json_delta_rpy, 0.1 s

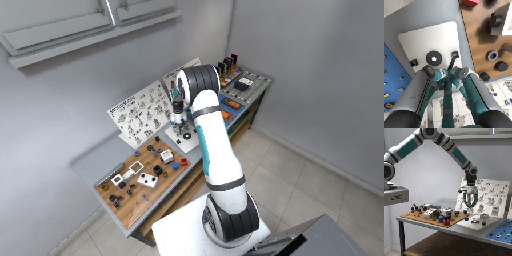R 638 -103 132, -1 0 -100, 81 59 0, 8, tips 0 -13 146, 12 -4 146, 7 9 147, -7 9 146, -12 -4 146. Base. Camera 12 149 904, 58 -31 -75, -48 -88 0

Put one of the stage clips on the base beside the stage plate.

{"arm": {"position": {"x": 12.6, "y": -18.3, "z": -7.3}, "rotation": {"roll": 0.1, "pitch": 0.1, "yaw": -2.0}, "grip": 0.00}}
